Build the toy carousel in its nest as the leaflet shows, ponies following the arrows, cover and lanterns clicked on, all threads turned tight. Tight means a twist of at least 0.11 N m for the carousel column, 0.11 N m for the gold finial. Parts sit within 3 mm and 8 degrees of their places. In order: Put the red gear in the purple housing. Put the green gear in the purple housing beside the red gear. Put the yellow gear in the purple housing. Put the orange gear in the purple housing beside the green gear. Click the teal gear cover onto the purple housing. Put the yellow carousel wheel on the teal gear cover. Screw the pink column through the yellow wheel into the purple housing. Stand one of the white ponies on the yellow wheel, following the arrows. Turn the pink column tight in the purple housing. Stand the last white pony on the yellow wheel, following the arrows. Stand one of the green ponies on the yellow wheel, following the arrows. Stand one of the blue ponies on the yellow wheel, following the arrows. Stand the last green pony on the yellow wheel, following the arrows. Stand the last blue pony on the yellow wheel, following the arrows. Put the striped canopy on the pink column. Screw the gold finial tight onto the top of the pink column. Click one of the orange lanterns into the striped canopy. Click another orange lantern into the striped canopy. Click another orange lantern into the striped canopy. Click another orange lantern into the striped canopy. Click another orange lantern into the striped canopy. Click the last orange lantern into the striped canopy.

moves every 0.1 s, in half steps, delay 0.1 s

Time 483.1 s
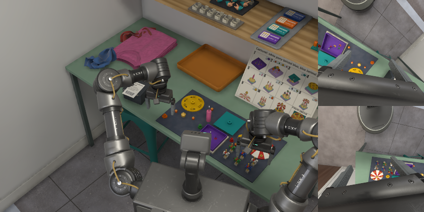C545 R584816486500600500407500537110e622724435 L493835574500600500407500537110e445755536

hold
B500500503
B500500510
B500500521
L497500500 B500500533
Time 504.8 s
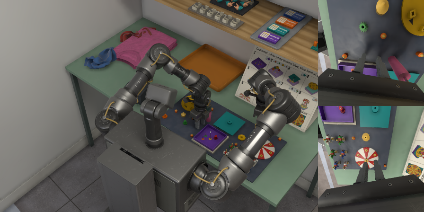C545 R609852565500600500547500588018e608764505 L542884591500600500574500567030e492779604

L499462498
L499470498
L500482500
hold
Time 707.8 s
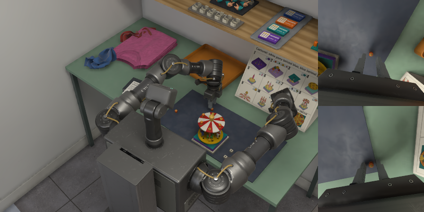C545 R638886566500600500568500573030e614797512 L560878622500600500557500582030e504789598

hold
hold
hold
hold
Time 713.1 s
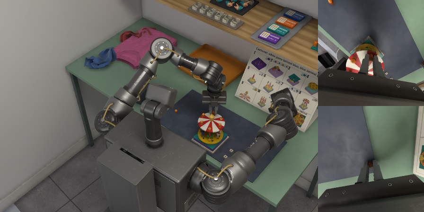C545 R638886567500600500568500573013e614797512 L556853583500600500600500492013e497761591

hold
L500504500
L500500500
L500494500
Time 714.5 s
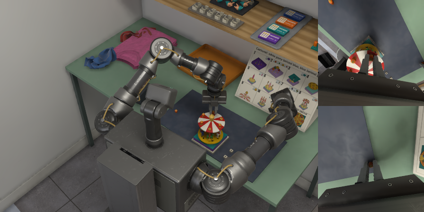C545 R638886567500600500568500573013e614797512 L556852583500600500600500491019e497761591

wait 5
L500500500
hold
hold
R491494502500498500500 L500490500
R480488503500496500500 L498476501
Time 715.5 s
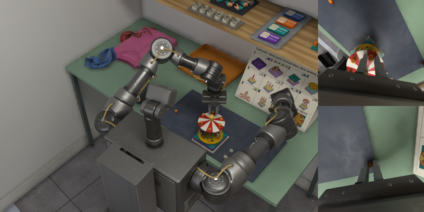C545 R638886567500600500568500573013e614797512 L556852583500600500600500491022e497761591

R460474504500490500500 L492458506e483468491
R440464504500486500500 L483450514
R417450507500480500500 L467468526
R399442511498476501500 L450498540500500500508
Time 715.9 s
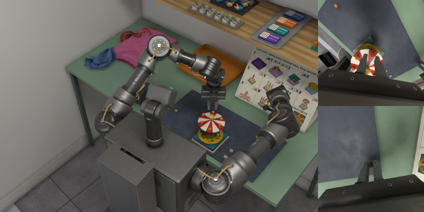C545 R629881567500600501563499578013e615792510 L554844585500600500600500491022e494756590

R389434514498470501500 L434536555
R383434516498464501500 L424560568
R383432513498460501500 L414576572
R382432512498458501500 L413578574e433538560
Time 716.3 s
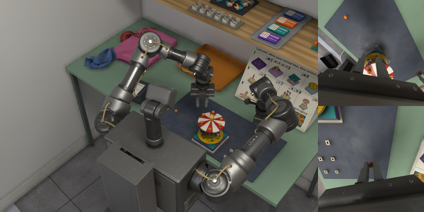C545 R608869570500600500545500589013e612782510 L541852596500600500600500491030e484758598

R383432510498458501500e449434520 L412578572
R385432512500458500500e441430519 L414576572e429558558
R387434512500458500500e438436518 L421572567e429564556
R393440513500460503500e442448517 L426566561e432566549
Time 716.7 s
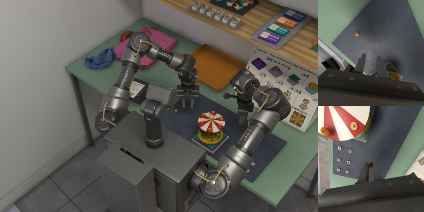C545 R586856572501600500519499598013e603770514 L525867610500600500600500491030e471767610

R411448509498466501500e448460515 L441552549e444554536
R427458507498472501500e456468515 L454540539e453544524
R444478503500478500500 L470526526
R460498504500482500500 L482516516
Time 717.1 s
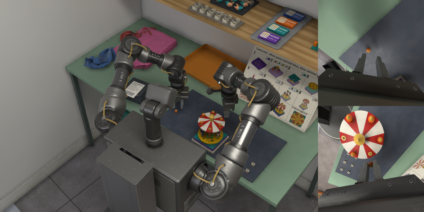C545 R569846574500600500497500600013e592761517 L513877619500600500600500491030e460778618

R477514503501486502500 L493508508
R491518502
L500500500
R502504499500500500500
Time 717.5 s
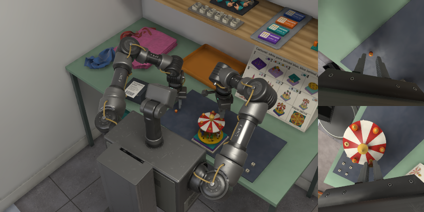C545 R565848575500600500489500599013e590761519 L512878621500600500600500491030e458780619

hold
hold
hold
hold
hold
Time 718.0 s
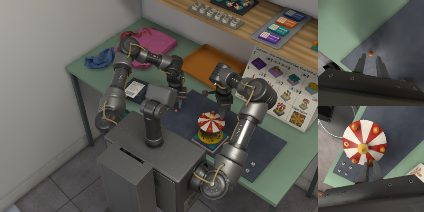C545 R565849574500600500489500599013e590762519 L512878620500600500600500491030e458780619

hold
R500506500 L500508500
R500514500 L500518500
R500520500 L499530498
R500522500 L499538498
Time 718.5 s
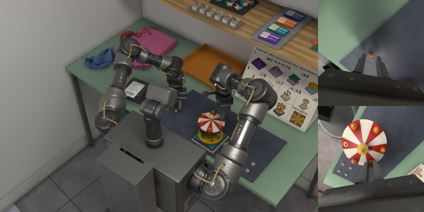C545 R565850574500600500489500599013e590762520 L512880620500600500600500491030e458781619

R500520500 L500534500
R500516500 L500524500
hold
hold
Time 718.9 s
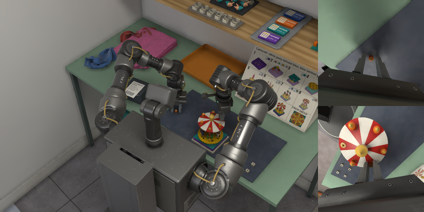C545 R565853575500600500489500599013e590764520 L512886620500600500600500491030e459785620

R502504499
R502500499
R502494499
R500492500
R500492500
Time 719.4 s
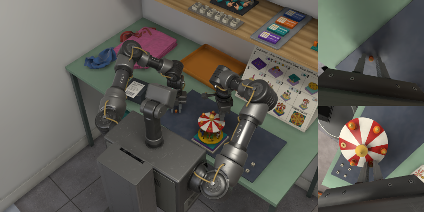C545 R565852574500600500489500599013e591764520 L512886620500600500600500491030e459785620

hold
hold
L500500500500500500470
hold
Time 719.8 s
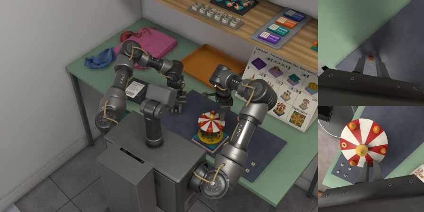C545 R565852575500600500489500599013e590764520 L512886620500600500600500491030e459785620

hold
hold
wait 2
R499500498
R499502498500500500510
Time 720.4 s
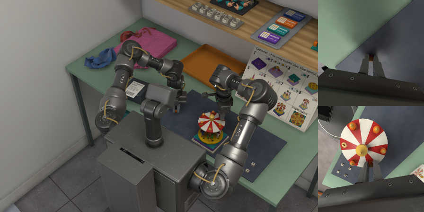C545 R565852575500600500489500599013e590764520 L512886620500600500600500491013e459785620

R499502498500500500509
hold
hold
hold
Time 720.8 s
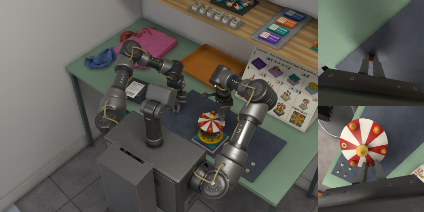C545 R565852574500600500489500599022e590764520 L512886620500600500600500491013e459785620

hold
R502488499 L499490498
R504474499 L500476497
R515452496 L502452496
R528442491500500500538 L505430493
